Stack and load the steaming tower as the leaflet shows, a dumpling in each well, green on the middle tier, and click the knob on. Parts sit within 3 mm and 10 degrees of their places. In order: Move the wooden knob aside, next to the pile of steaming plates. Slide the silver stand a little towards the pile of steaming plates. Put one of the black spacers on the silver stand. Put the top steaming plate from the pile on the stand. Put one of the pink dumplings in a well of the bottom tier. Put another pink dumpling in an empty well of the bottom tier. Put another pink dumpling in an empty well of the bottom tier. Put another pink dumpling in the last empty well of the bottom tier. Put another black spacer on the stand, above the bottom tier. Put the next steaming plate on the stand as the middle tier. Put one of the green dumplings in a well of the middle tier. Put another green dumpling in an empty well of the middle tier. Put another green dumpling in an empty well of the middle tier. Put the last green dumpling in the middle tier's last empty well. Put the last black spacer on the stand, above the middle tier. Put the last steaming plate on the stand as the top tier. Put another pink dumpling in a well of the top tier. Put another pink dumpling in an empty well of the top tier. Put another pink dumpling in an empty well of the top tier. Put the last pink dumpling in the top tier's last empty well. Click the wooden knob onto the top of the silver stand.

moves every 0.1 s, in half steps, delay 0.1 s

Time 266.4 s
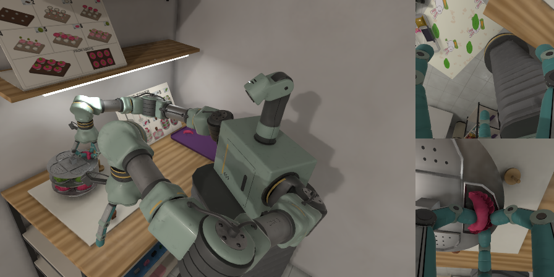C533 R396688475500600500585501553022t500479632i515509633m484509632e457637511 L470637356500600500456500590142t500582647i571459647m429459647e518589306

Ri508505500
Rm496502500
R504488500
R510474502500502500500
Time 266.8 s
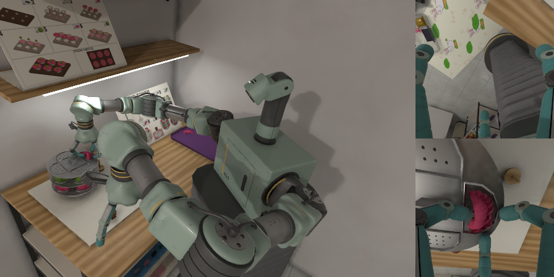C533 R396688475500600500585501553045t500469632i526515633m474515632e457637511 L470637356500600500456500590142t500582647i571459647m429459647e518589306

R527466512503512501500
R554466528503528501500
R586478549502548504500
R616490569502566504500
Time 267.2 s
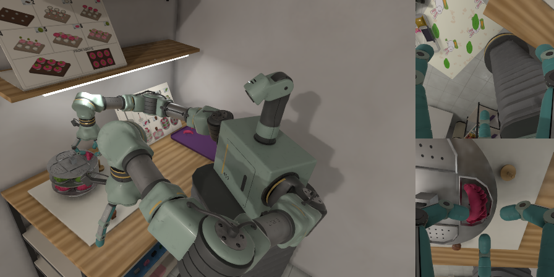C533 R399684476499600501588500548046t500469632i527515633m474515632e459635514 L470637356500600500456500590142t500582647i571459647m429459647e518589306

R635500582500580504500
R645506589500586504500
R646510591500590504500
R645514589499592503500
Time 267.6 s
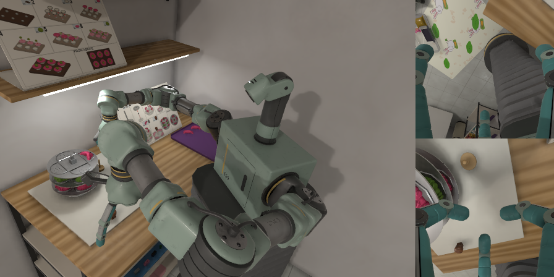C533 R419684488497600502600503509046t500469632i527515633m474515632e476632532 L470637356500600500456500590142t500582647i571459647m429459647e518589306

R645516589496594502500
R645518589496594502500
R644520591496594502500e638400539
R645522593494594501500
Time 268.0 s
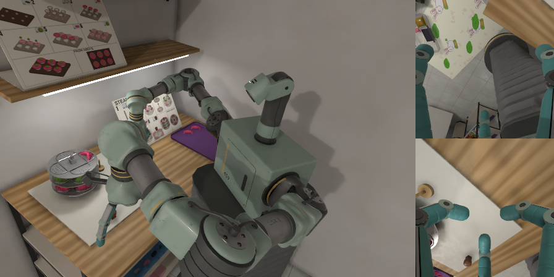C533 R442687503496600504591505458046t500469632i527516633m474515632e498612545 L470637356500600500456500590142t500582647i571459647m429459647e518589306

R645524593494592501500
R645524593494592501500
R645524593495592498500
R643522594495592498500e643478497
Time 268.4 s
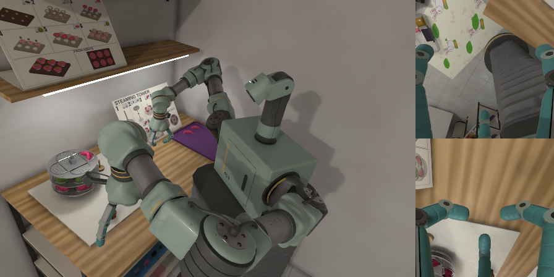C533 R466691518496600503557504418046t500469632i527516633m474515632e522599548 L470637356500600500456500590142t500582647i571459647m429459647e518589306

R643524594497590497500e643488491
R642524592497590497500e642498485
R643524594497590497500
R642524592497590499500
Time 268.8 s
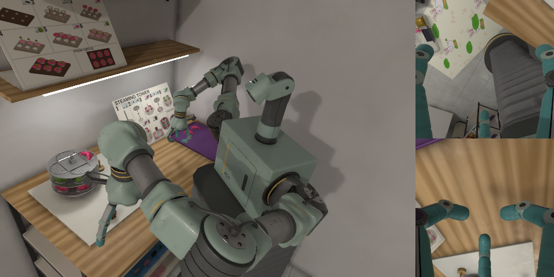C533 R492696536499600501503501400046t500469632i527516633m474515632e552596546 L470637356500600500456500590142t500582647i571459647m429459647e518589306

R642526592499590498500e601488466
R642526592499590498500e563466465
R642526592499592498500e517444470
R641526595499592498500e497446479
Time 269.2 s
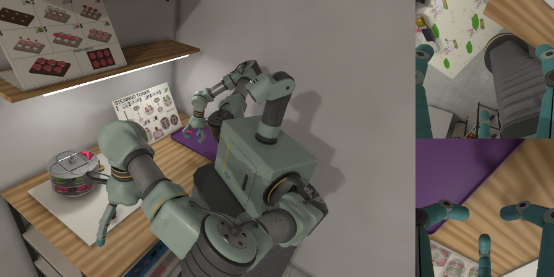C533 R512700549499600500459500409046t500469632i527516633m474515632e565595541 L470637356500600500456500590142t500582647i571459647m429459647e518589306

R640528597502592499500e494466487
R640530597502592499500e503494497
R639534596502590499500e514520502
R637538592502586499500e523540507
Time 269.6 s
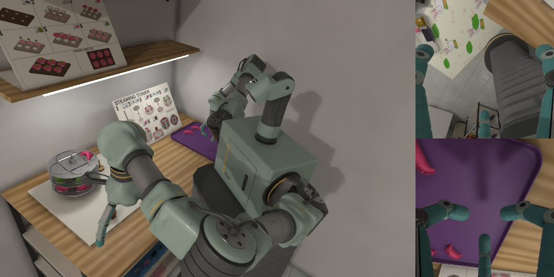C533 R535705564500600499418500442046t500469632i527516633m474515632e566589538 L470637356500600500456500590142t500582647i571459647m429459647e518589306

R624542582502576499500e525554511
R608544570502564499500e525562511
R581544554502548499500
R553544535502532499500
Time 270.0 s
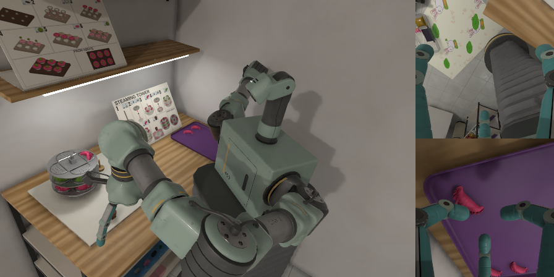C533 R556712578500600500401500484046t500469632i527516633m474515632e571596539 L470637356500600500456500590142t500582647i571459647m429459647e518589306

R530534517500518500500
R514520507
hold
hold
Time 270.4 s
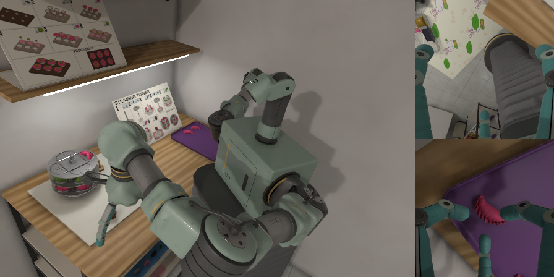C533 R563719582500600500400500498046t500469632i527516633m474515632e573604540 L470637356500600500456500590142t500582647i571459647m429459647e518589306

hold
R503510501500506500500
R503524503500510500500
R502532504500510500500
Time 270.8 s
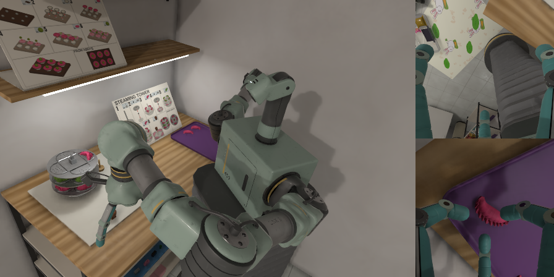C533 R563720582500600500400500500046t500469632i527516633m474515632e573605541 L470637356500600500456500590142t500582647i571459647m429459647e518589306

R501532502e501532506
R500522500502504499500
hold
hold
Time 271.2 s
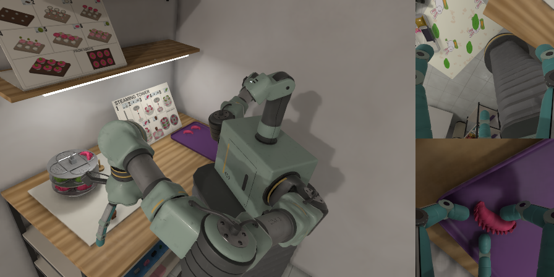C533 R563725583500600500400500504046t500469632i527515633m474515632e573610542 L470637356500600500456500590142t500582647i571459647m429459647e518589306

R504500498500500500500
hold
hold
R502498499
hold
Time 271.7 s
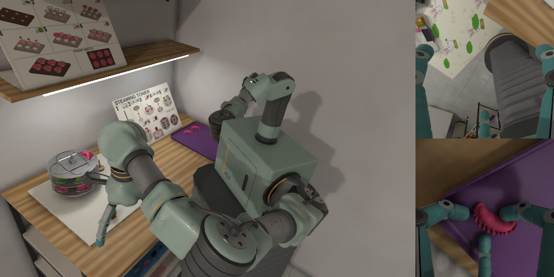C533 R563725583500600500400500504045t500469632i526516632m474515632e573610542 L470637356500600500456500590142t500582647i571459647m429459647e518589306

hold
Ri501500501m500501501
hold
R502500499
hold
Rm499500500
hold
Rt500503500i497497500m503498500
Rt500511500i491494500m510494500
Rt500510500
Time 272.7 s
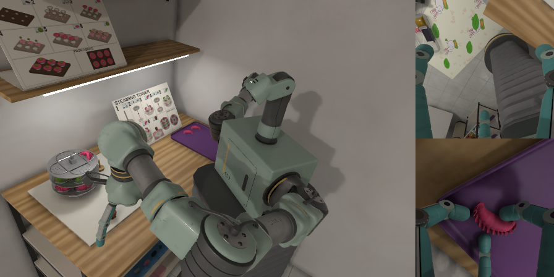C533 R563725583500600500400500504038t500473633i523513632m477513632e573610542 L470637356500600500456500590142t500582647i571459647m429459647e518589306

Rt500504500i496498500m504498500
Rt500502500i497499500m503499500
Rt500502500
Rt500503500
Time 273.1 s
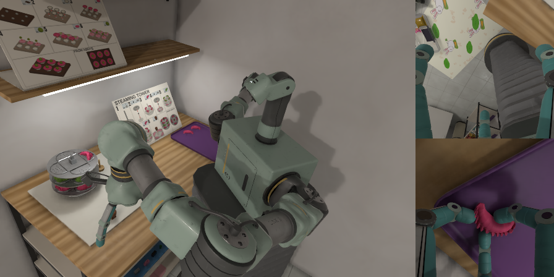C533 R563725583500600500400500504027t500478633i519511632m482510632e573610542 L470637356500600500456500590142t500582647i571459647m429459647e518589306

Rt500501499i497498499m503498499
R502496499t500501499i495497498m505497498
R498482496500498500500t500501499
R491464491500492500500t500502499
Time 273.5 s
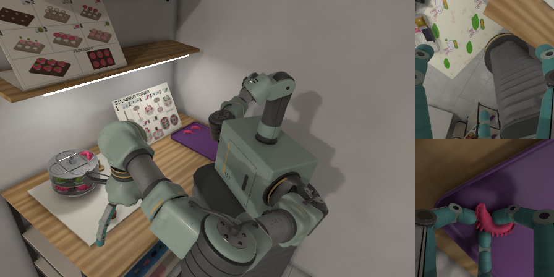C533 R563725583500600500400500504021t500480632i516509632m485508632e572609542 L470637356500600500456500590142t500582647i571459647m429459647e518589306

R467452480499480498500i497498499
R437450467499466498500
R394456460496450495500t500501500i498499500m501500500
R365464457492440493500i499500500e396452522
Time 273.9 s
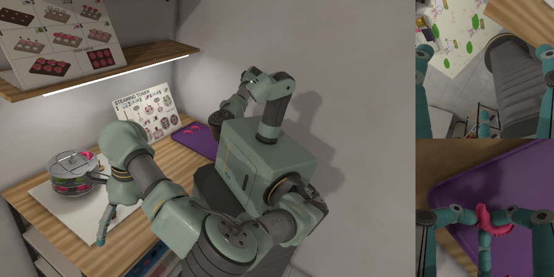C533 R556718579501600500400501492019t500481632i514508632m486508632e569602542 L470637356500600500456500590142t500582647i571459647m429459647e518589306

R342474459489434490500e374466526
R334482462489434490500e366482525
R331488464487434490500m501500500e363498522
R331492466487434490500e367510516
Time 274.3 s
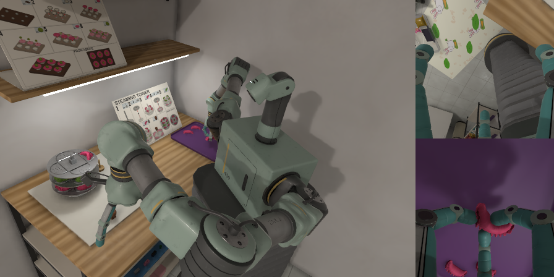C533 R530714574508600496410505456019t500481632i515509632m486508632e550595546 L470637356500600500456500590142t500582647i571459647m429459647e518589306

R332494463485432491500e371522511
R332494461483430492500e378530506
R333492454482428493500e387536502
R334490447480426496500e392542498
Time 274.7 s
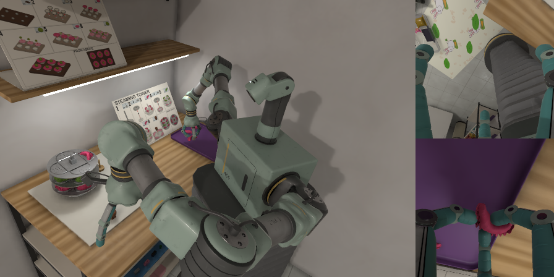C533 R502713568516598492434504425019t500481632i514509632m485508633e529597548 L470637356500600500456500590142t500582647i571459647m429459647e518589306

R338486437479422498500t500500501e401544494
R345482427479418503500e410542490
R356476413479414507500e423538489
R370472400480410509500e436538489
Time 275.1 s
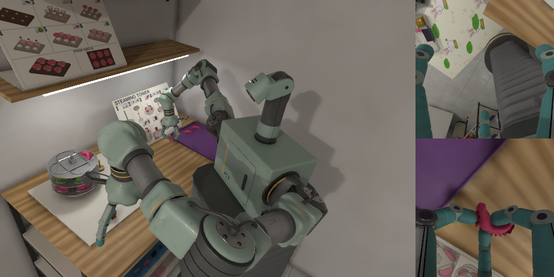C533 R475711558521597489473495404019t500481633i514509632m486508632e513604548 L470637356500600500456500590142t500582647i571459647m429459647e518589306

R389466388482408513500i500499500
R405460376485408515500
R423454368487410519500
R435450360489410520500
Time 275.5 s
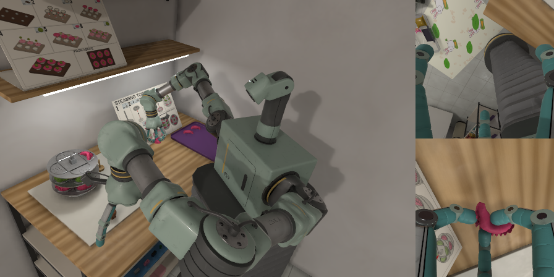C533 R456706540520597490526485405019t500481633i515508632m486508632e504608546 L470637356500600500456500590142t500582647i571459647m429459647e518589305

R448448354490410522500
R455448351492408521500
R460446351495408522500
R460446351498408521500
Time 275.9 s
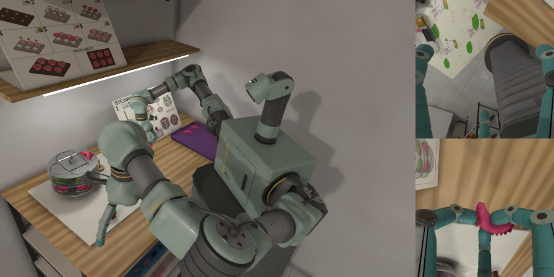C533 R445697514512599494576487436019t500481633i515508632m486508632e498611544 L470637356500600500456500590142t500582647i571459647m429459647e518589306

R457448355499408518500
R453450357500408515500
R445454362499408513500
R434458367499408512500e391610422
